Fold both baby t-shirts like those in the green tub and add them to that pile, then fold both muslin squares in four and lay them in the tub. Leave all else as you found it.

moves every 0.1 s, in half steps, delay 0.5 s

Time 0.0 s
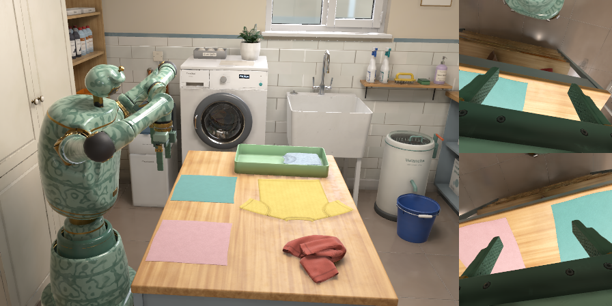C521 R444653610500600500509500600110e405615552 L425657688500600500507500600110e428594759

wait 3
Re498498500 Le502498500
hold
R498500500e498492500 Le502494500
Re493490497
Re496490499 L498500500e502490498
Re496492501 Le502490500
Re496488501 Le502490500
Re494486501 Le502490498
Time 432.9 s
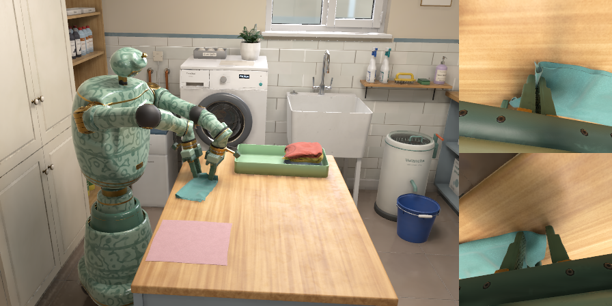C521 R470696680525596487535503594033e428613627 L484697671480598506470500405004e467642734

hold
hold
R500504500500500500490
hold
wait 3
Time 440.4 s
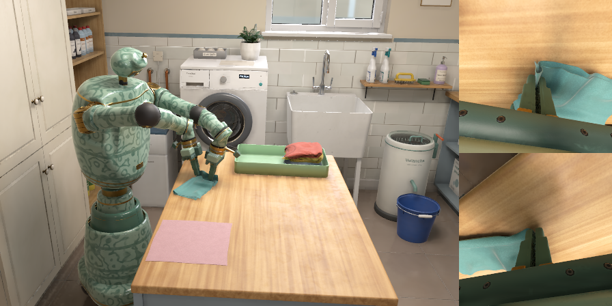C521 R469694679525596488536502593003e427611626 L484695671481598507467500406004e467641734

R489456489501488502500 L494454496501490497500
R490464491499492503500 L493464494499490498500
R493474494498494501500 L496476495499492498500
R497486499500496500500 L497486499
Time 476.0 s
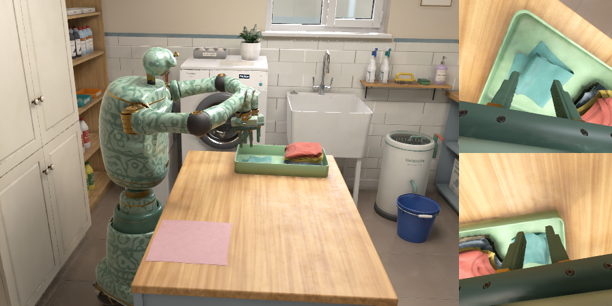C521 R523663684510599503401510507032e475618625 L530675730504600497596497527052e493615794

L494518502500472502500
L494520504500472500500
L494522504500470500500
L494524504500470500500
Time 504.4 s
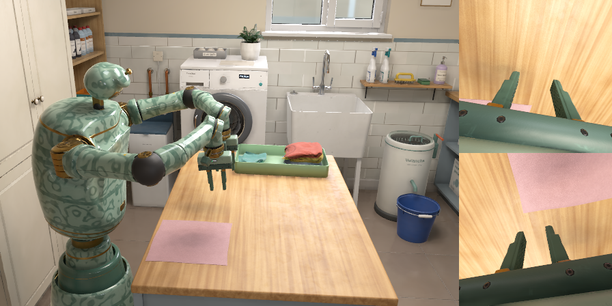C521 R493663572511599503401510506032e446618509 L499666619510599499599490493051e461610681

B493460500
B494464501
B494469501
B495473500
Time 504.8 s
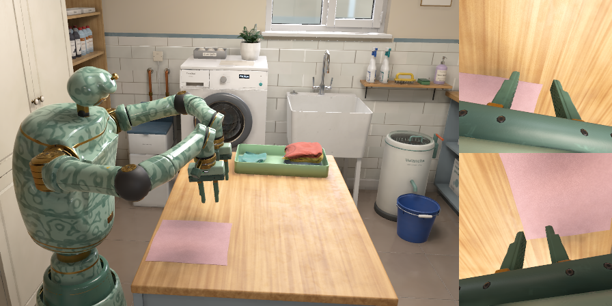C521 R488663550510599503401510506032e440618488 L493666598510599499599490493051e455610660

B496476500
B496481500
B497486500
B498490500
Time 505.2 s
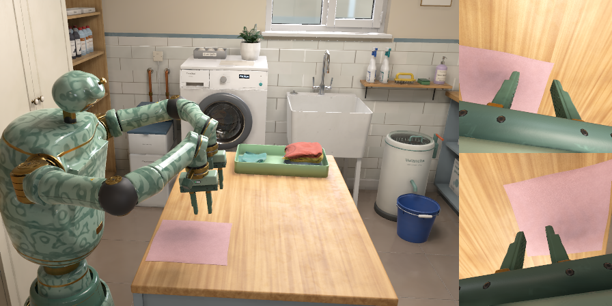C521 R484663533510599504401510506032e437618472 L489666581510599499599490493051e451610645

hold
hold
hold
R508508501500500502505 L506508506500500502487
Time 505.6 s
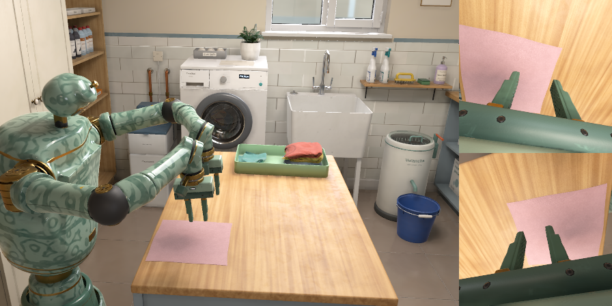C521 R481663524510599504401510506032e434618463 L487666571510599499599490493051e449610636

R518520499498500502500 L513520509
R528532498498502504500 L521532515500500504500
R534540498496502504500 L527542520500500506500
R534546498496500504500 L529544520500500504500
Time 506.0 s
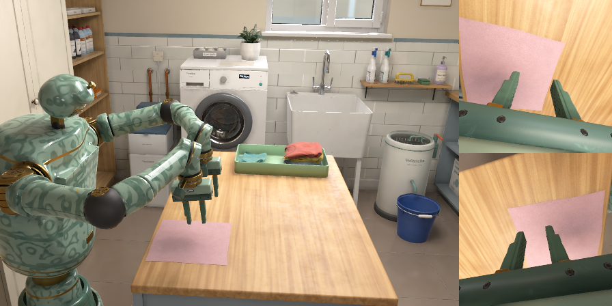C521 R481663522510599503401510506032e434618462 L486666570510599499599490493051e449610635

R532546498498500504500 L527544518500500504500
R530548498498502504500 L525546516500500506500
R528548498498502504500 L525546514500500504500
R526550498498500504500 L525546514500500504500
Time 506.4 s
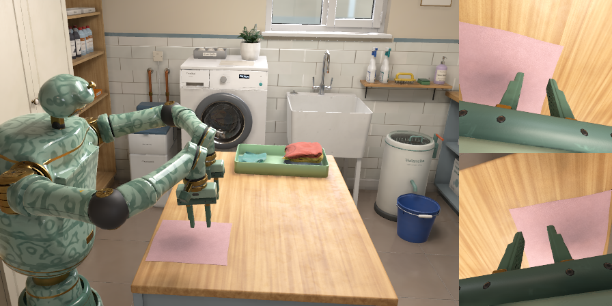C521 R486669522507600502400507507037e437622466 L490671572508600500599492493038e450615635

R524550498500500504500 L521544513
R518542501 L515536509500500502500
R510528499500500500500 L510526505
R504514500 L504512504
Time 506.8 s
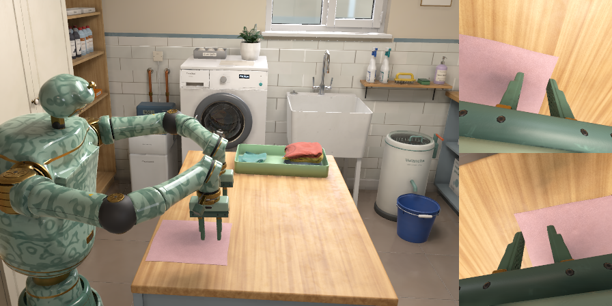C521 R493680522503600500400503507037e439629472 L496682576503600500600497493038e451623634

L500502502500500500500
hold
hold
hold
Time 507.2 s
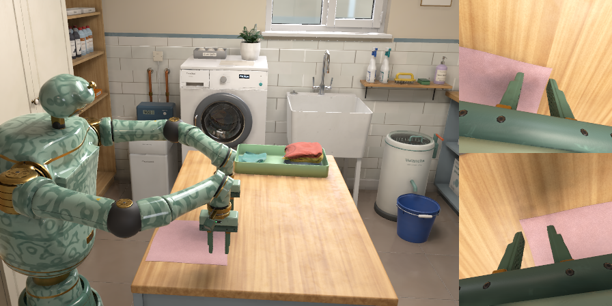C521 R498690521500600500400500507037e441634477 L500691579500600500600500493038e451629631

hold
hold
R498498498 L498498498
hold
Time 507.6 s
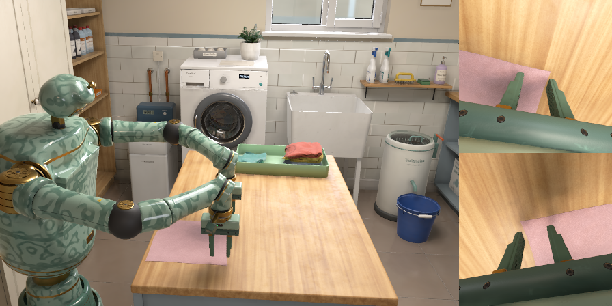C521 R498691521500600500400500507037e441635477 L501692579500600500600500493038e451629631

hold
L500498500
hold
R498502500 L498502500
R494510500 L496510500
R492516501 L496516500
R494518500 L498518500
R496518500 L498520500
R498518502 L498520500
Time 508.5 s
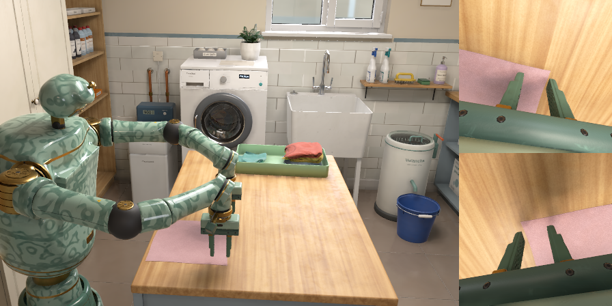C521 R498691521500600500400500507037e441635477 L501692579500600500600500493038e451629631

R498514502 L498514500
R498506500
hold
hold
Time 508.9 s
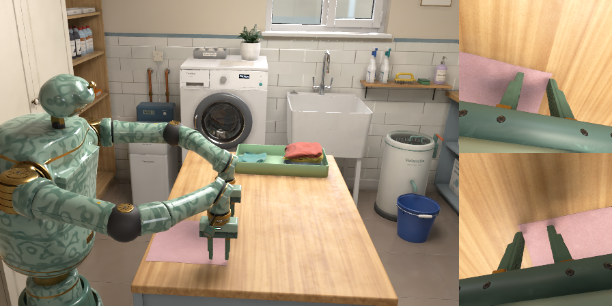C521 R497695521500600500400500507037e440637476 L500696579500600500600500493038e451631631

R500502500500500500493 L500502500500500500492
hold
hold
hold
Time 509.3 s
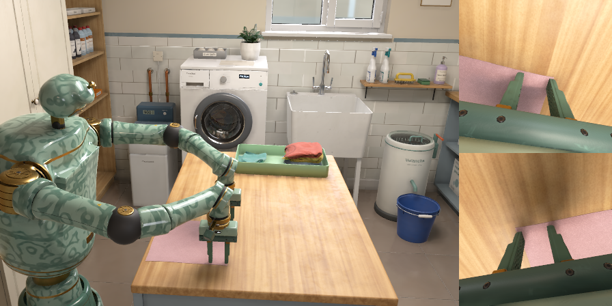C521 R497697521500600500400500507037e440638477 L500698579500600500600500493037e451632631

hold
hold
R500502500500500500494 L498500500500500500495
hold
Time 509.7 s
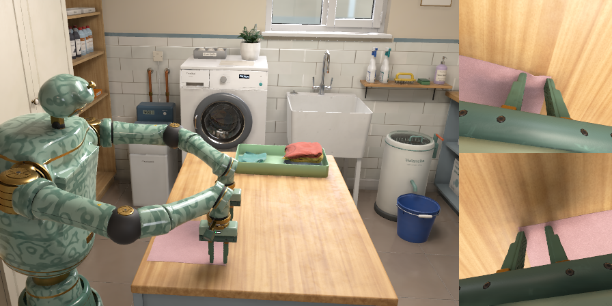C521 R497697521500600500400500507030e440638477 L500698579500600500600500493030e451633631

L500502500
hold
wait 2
R498502498500500500516
hold
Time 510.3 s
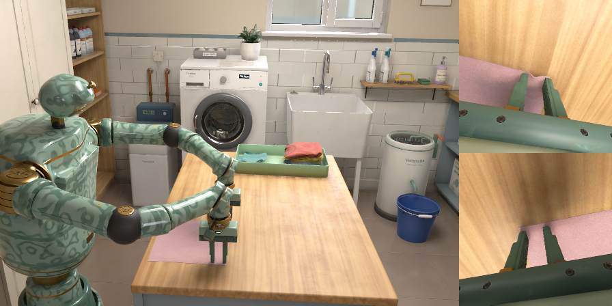C521 R497697521500600500400500507024e440638477 L500698579500600500600500493025e451633631

R500502500
hold
hold
hold
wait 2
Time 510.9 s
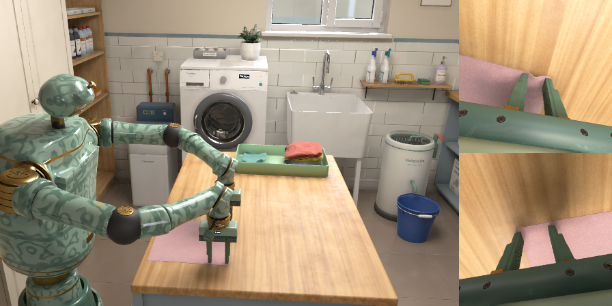C521 R497697521500600500400500507040e440638477 L500698579500600500600500493025e451633631

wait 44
R500502500500500502500
hold
R500502500500500502500
hold
hold
R500502500500500500492
hold
hold
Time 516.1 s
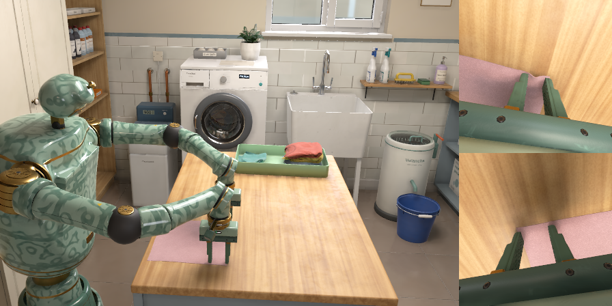C521 R497697521499600500400499507040e440638477 L500698579500600500600500493025e451633631

hold
hold
hold
R498502500500500500493
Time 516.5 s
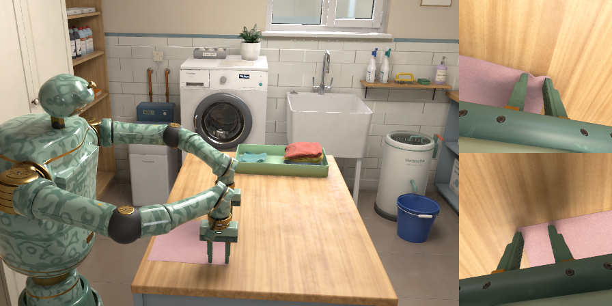C521 R497697521499600500400499507032e440638477 L500698579500600500600500493025e451633631

hold
hold
hold
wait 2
R498502500500500502490 L500502500500500500490
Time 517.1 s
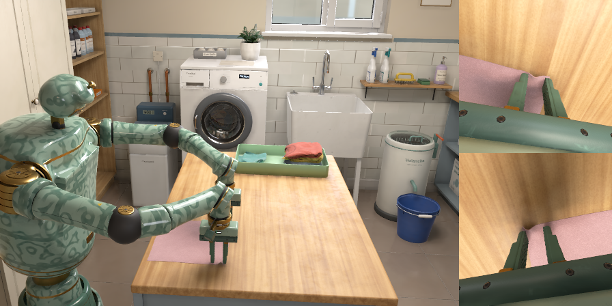C521 R497697521499600500400499507025e440638477 L500698579500600500600500493025e451632631

hold
hold
R500502498500500500497
hold
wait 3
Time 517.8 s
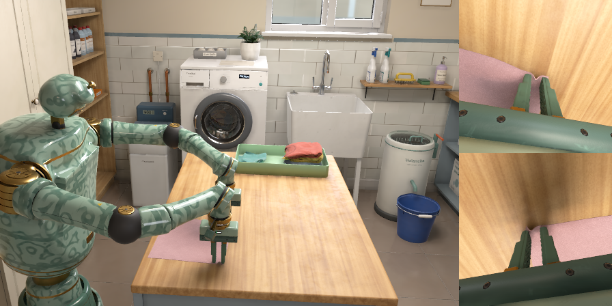C521 R497697521498600500400498507016e440638477 L500698579500600500600500493015e451633631

R500502500498500500493 L500502500500500500493
R500502500498500500493 L500502500500500500493
R500502498500500500495 L498502502500500500495
L498502502500500500495
hold
L500502502
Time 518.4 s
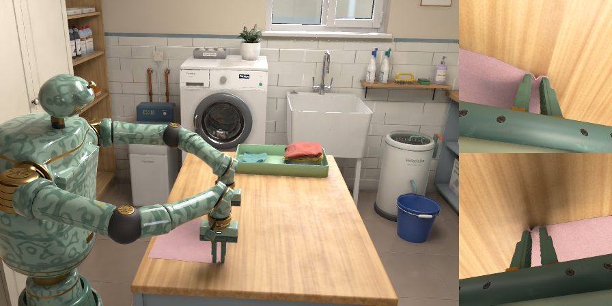C521 R497697521498600501400498507005e440638478 L500698579500600500600500493015e451633631

hold
hold
hold
hold
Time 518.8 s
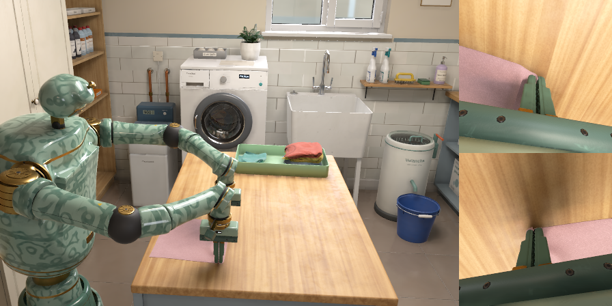C521 R497697522499600501400499507002e440638477 L500698579500600499600500493003e451632631

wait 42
R496494498498500498500 L498494502502500498500
R492484499498500496500 L496484502
R492478499500500496500 L494478502500500496500
R492476499500500496500 L494476502
R492476499500500496500 L494478502500500498500
R492480497498500496500 L494480502502500498500
R494486498 L496486502
hold
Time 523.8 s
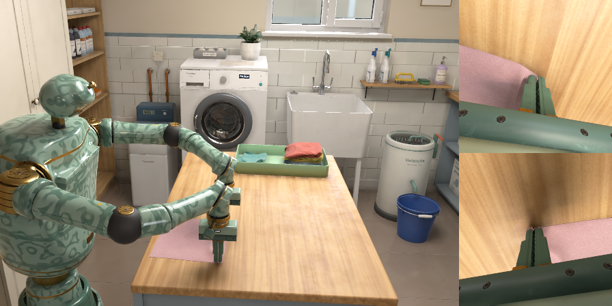C521 R496695522500600500400500507002e440637475 L500696579501600500600499493003e451631633

R500498498
hold
R500496498 L498496502500500498500
R498486498500500498500 L496486502
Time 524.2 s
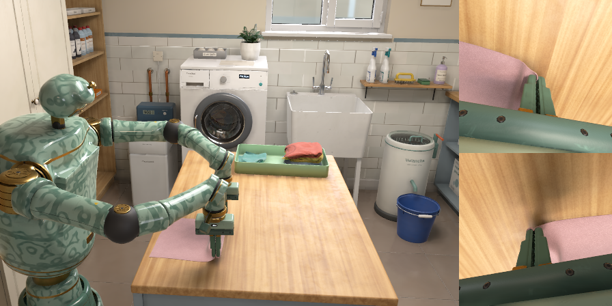C521 R494691522503600500400503507002e439635473 L499691579503600500600497493003e451628634

R494472500500500496500 L494474502500500496500
R492456499500502494500 L490460503500500494500
R490444499500502494500 L488448503502500494500
R488438501498500494500 L488442503502500494500e493456514
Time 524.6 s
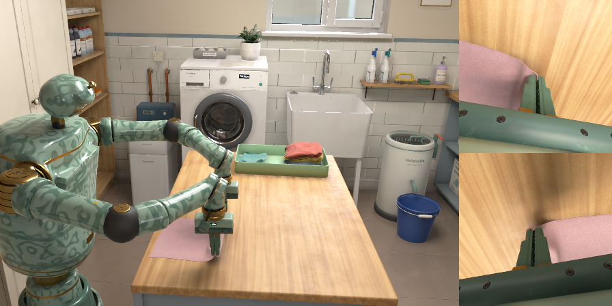C521 R494690522503600500400503507002e439635473 L499691579503600499600497493003e451628635

R490438501497500492500 L488440503500500494500
R490438499499500492500 L488442503500500494500
R490438499500500494500 L488442503501500492500
R490438499498500494500 L488440503501500492500
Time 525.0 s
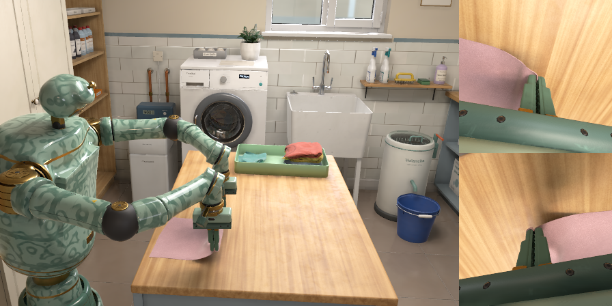C521 R493683522507600500400507507002e439630470 L497685579507600499600493493003e450624638

R490436499498500494500 L490440503500500494500
R490436499500500494500 L490442503500500494500
R492438499500500494500 L490442503502500494500
R492438499497500492500 L490442501502500494500
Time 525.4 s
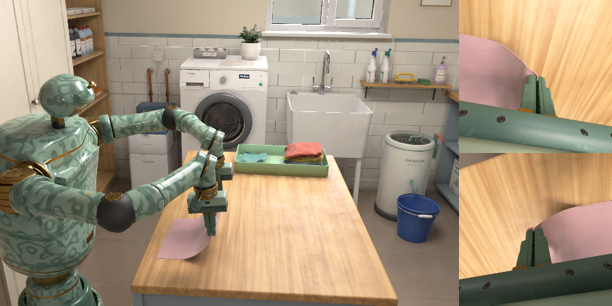C521 R491670522512599500401512507002e437622468 L495672579512599498599488493003e448615641

R492438499497500492500 L492442503500500494500
R490438499498502494500 L492442503500500494500
R492438499498502494500 L492442503500500494500
R494450498500500494500 L492454501502500496500
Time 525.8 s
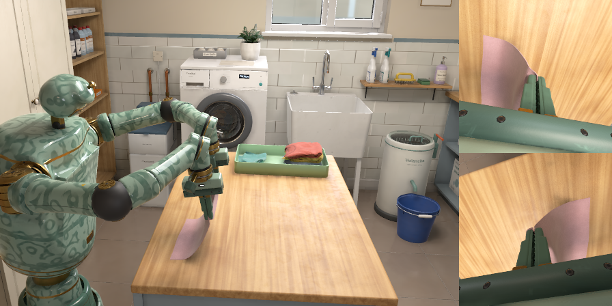C521 R489656522517599500402517507002e436614467 L493659579518598498598482493003e446607642

R496464498500500496500 L494468500502498496500
R498482498 L498484502
L500494502500500500500
R500498498
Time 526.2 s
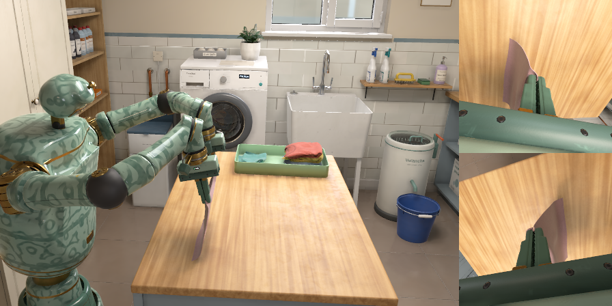C521 R488643523522598498403522507002e434605467 L491647579522598498597478493003e444601643

hold
hold
hold
hold
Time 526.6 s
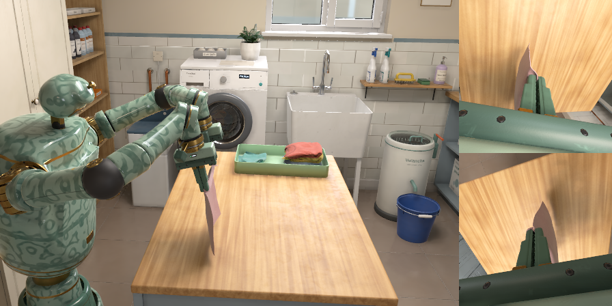C521 R487637523524597499403524507002e433603467 L491641579524597498597476494003e443598643

hold
hold
hold
hold
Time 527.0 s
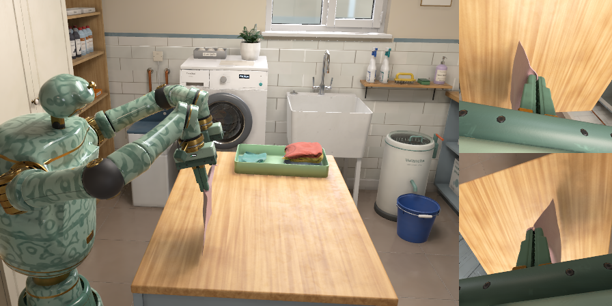C521 R487637523524597499403524507002e433603467 L491641579524597498597476494003e443598643

hold
hold
hold
hold
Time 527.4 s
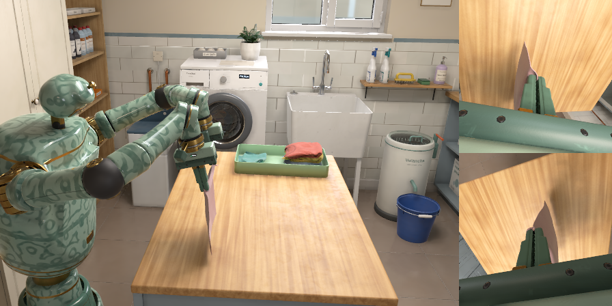C521 R487637523524597499403524507002e433603467 L491641579524597498597476494003e443598643

hold
hold
hold
hold
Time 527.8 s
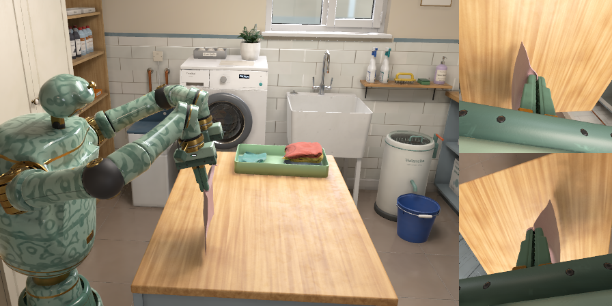C521 R487637523524597499403524507002e433603467 L491641579524597498597476494003e443598643

hold
hold
hold
hold
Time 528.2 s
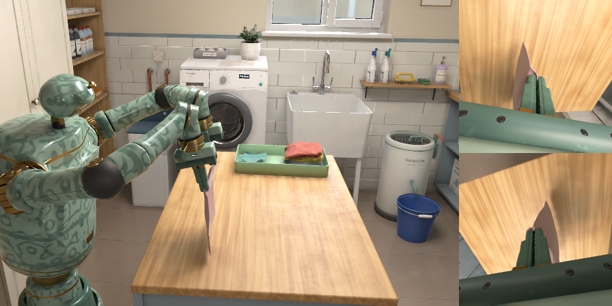C521 R487637523524597499403524507002e433603467 L491641579524597498597476494003e443598643

hold
hold
hold
hold
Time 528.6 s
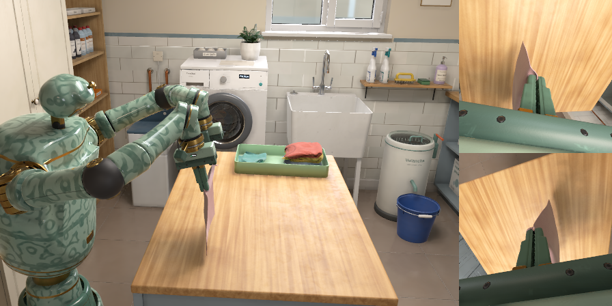C521 R487637523524597499403524507002e433603467 L491641579524597498597476494003e443598643

hold
hold
hold
hold
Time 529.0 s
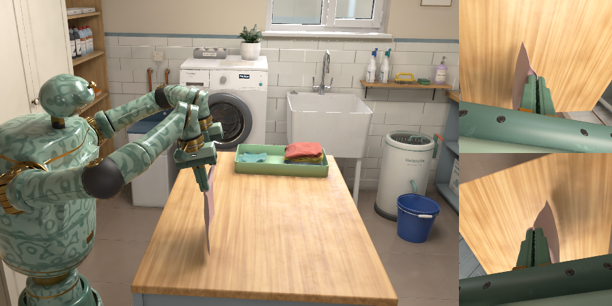C521 R487637523524597499403524507002e433603467 L491641579524597498597476494003e443598643

R498504498 L498510502
R496512498 L496522502
R492520499 L494532502
R488524499 L490538503
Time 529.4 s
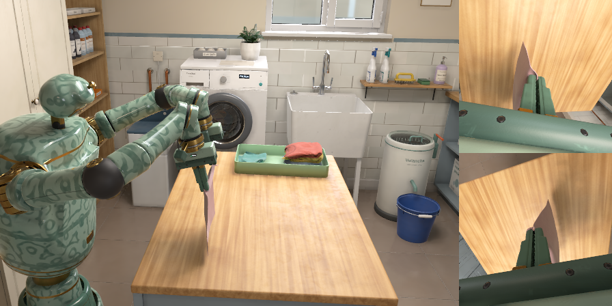C521 R487637523524597499403524507002e433603467 L491641579524597498597476494003e443598643

R484526499 L484538503
R478528499500500502500 L478536503502500502500
R472530500 L472532504
R466530500498500502500 L466530506500500502500
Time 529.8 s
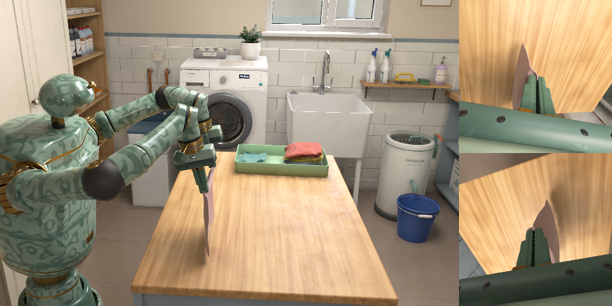C521 R486640523524597499403524507002e433604466 L490645579524597498597476494003e443600644

R462530500 L462530506500500502500
R460530501500500504500 L460530505502500504500
R460530501 L462530504
R462530498 L462530504
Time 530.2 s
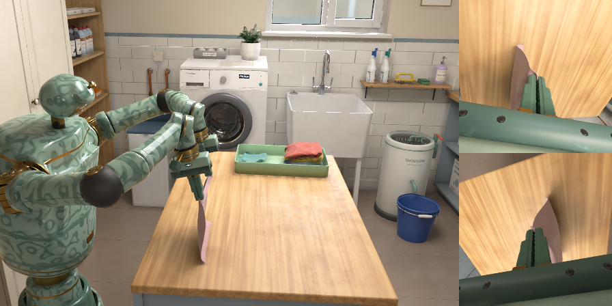C521 R482646523523597499403523507002e432607463 L485653580523597498597477493003e444603647

R462530500498502504500 L462530506500498504500
R464528500 L464530506500500506500
R466528500498500504500 L466530504502500506500
R464528500498500506500 L466530504
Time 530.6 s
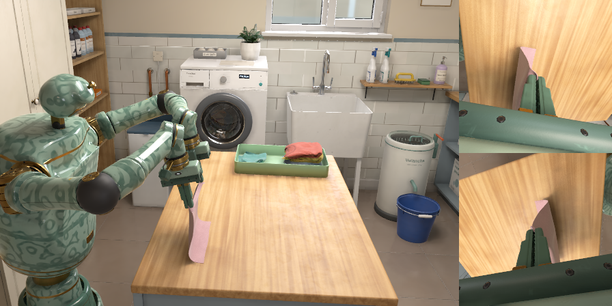C521 R474653524522598499403522507002e431609460 L477659580522598498597478493003e443605650

R464528500 L464530504502500504500
R464530500500500504500 L464530506500500506500
R464530500500500506500 L464532506500500506500
R466528500 L466530504
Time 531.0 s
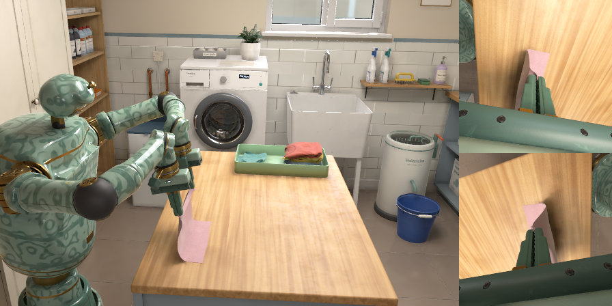C521 R466659524519598499402519507002e430612458 L470665581519598498598481493003e443607652

R472522500498500504500 L472524504502500504500
R478514499 L478518505
R488508499
L496502502
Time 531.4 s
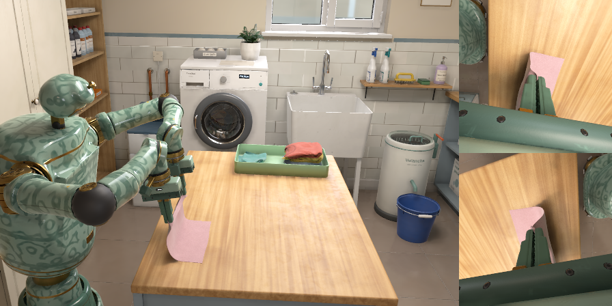C521 R458666525516599500401516507002e430614456 L462672582516599498599484493003e443610654

hold
hold
R504504498 L504506502502500502500
R512512497500500502500 L510514501
